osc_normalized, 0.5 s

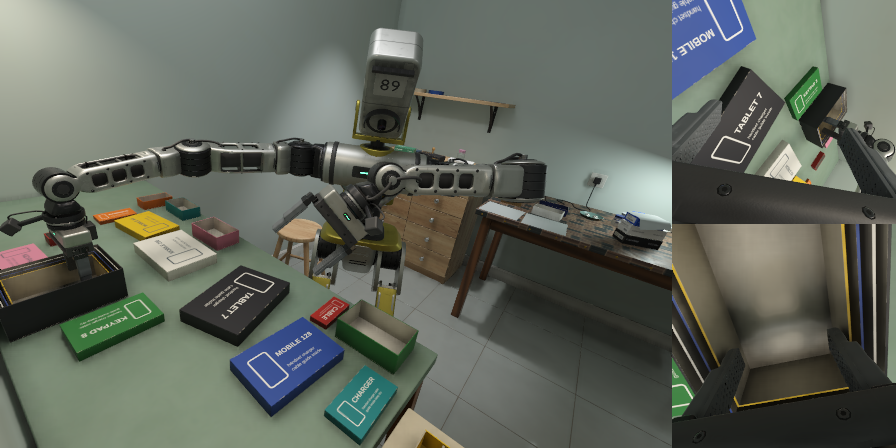R 450 -630 59, 0 0 -100, -53 -85 0, 78. L 474 -125 225, 30 -68 -67, 15 -66 74, 110. Base. Camera 1002 -29 526, -91 -6 -41, -12 99 11

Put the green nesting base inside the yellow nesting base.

[0.000, 0.000, 0.000, 0.000, 0.000, 0.000, -0.41, -0.098, 0.353, -0.228, 0.403, 0.508, 0.470, -1.00, 0.000, 0.000, 0.000]
